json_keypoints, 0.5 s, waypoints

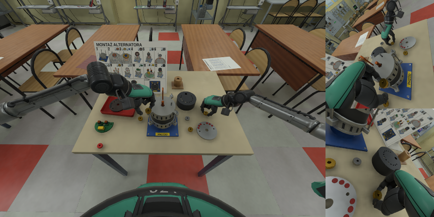R 500 -244 835, 1 0 -100, 71 70 0, 9, tips 15 30 124, 16 62 125, 7 45 63, -10 43 56, -22 42 51. L 402 68 988, -1 0 -100, -63 78 1, 19, tips 15 -22 125, 15 -68 125, 6 -44 74, -10 -40 66, -22 -39 60. Base. Head 0 48. Camera 103 1 1366, 63 0 -78, 0 -100 0
{"right": {"points": [498.6, -243.9, 954.6, 489.2, -254.4, 834.5, 509.9, -233.7, 834.7], "thumb": [14.8, 29.5, 124.1], "index": [15.9, 62.3, 125.1], "middle": [6.8, 45.3, 62.6], "ring": [-9.9, 42.8, 55.8], "little": [-21.8, 41.6, 51.2]}, "left": {"points": [403.5, 68.5, 1108.2, 389.8, 83.4, 988.3, 414.6, 53.1, 988.1], "thumb": [15.2, -22.1, 124.7], "index": [15.1, -68.5, 125.2], "middle": [6.3, -43.8, 74.4], "ring": [-10.0, -39.9, 65.9], "little": [-21.6, -39.1, 59.6]}, "base": [0.0, 0.0, 0.000], "head": [-0.002, 0.837]}

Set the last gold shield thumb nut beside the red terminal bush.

{"right": {"points": [498.3, -244.7, 952.6, 492.2, -251.9, 832.6, 506.3, -237.8, 832.6], "thumb": [15.9, 46.1, 119.2], "index": [18.2, 46.6, 119.5], "middle": [6.8, 45.3, 62.5], "ring": [-10.3, 42.2, 55.9], "little": [-21.3, 41.3, 51.5]}, "left": {"points": [399.5, 58.3, 1107.9, 386.5, 72.9, 988.0, 410.2, 43.7, 987.7], "thumb": [15.2, -26.1, 124.7], "index": [15.4, -69.2, 125.2], "middle": [6.3, -43.9, 74.5], "little": [-21.2, -39.2, 59.0]}, "base": [0.2, 0.0, 0.000]}
